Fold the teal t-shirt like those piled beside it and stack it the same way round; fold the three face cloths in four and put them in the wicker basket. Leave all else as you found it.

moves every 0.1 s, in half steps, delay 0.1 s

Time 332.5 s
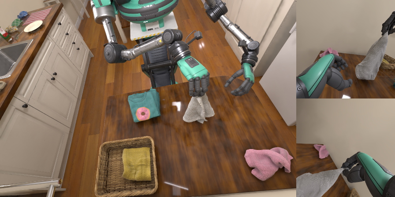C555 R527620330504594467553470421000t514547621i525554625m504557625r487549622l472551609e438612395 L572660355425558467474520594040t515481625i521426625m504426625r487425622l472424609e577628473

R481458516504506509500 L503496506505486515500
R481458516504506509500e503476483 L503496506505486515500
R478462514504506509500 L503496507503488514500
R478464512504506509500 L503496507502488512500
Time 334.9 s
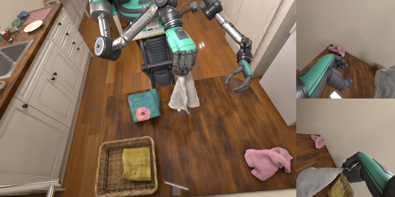C555 R514599338485595473549483415000t514547621i525554625m504557625r487549622l472551609e435597385 L573658358422540452449502586040t515481625i521426625m504426625r487425622l472424609e573628481

hold
hold
hold
hold
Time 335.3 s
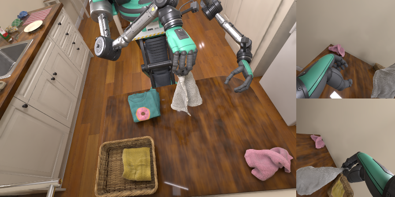C555 R514599338485595473549483415000t514547621i525554625m504557625r487549622l472551609e435597385 L573658358422540452449502586040t515481625i521426625m504426625r487425622l472424609e573628481

hold
hold
hold
hold
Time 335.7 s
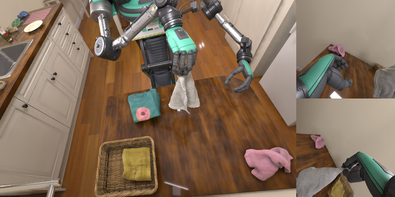C555 R514599338485595473549483415000t514547621i525554625m504557625r487549622l472551609e435597385 L573658358422540452449502586040t515481625i521426625m504426625r487425622l472424609e573628481

hold
hold
hold
hold
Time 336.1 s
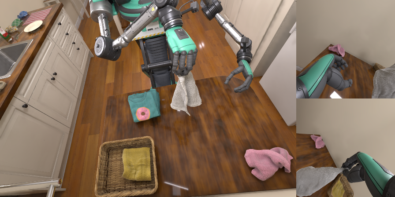C555 R514599338485595473549483415000t514547621i525554625m504557625r487549622l472551609e435597385 L573658358422540452449502586040t515481625i521426625m504426625r487425622l472424609e573628481

hold
hold
hold
hold
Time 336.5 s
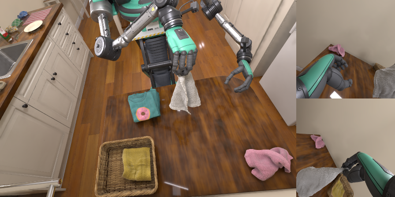C555 R514599338485595473549483415000t514547621i525554625m504557625r487549622l472551609e435597385 L573658358422540452449502586040t515481625i521426625m504426625r487425622l472424609e573628481

hold
hold
hold
hold
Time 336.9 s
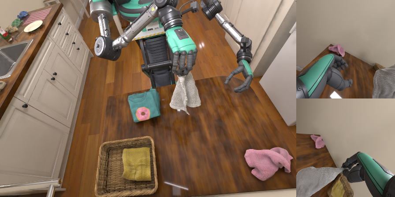C555 R514599338485595473549483415000t514547621i525554625m504557625r487549622l472551609e435597385 L573658358422540452449502586040t515481625i521426625m504426625r487425622l472424609e573628481

hold
hold
hold
hold
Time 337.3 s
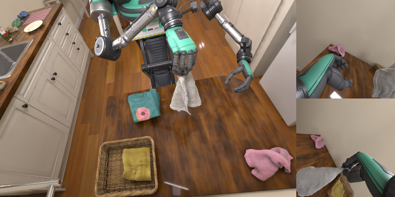C555 R514599338485595473549483415000t514547621i525554625m504557625r487549622l472551609e435597385 L573658358422540452449502586040t515481625i521426625m504426625r487425622l472424609e573628481

hold
hold
hold
hold
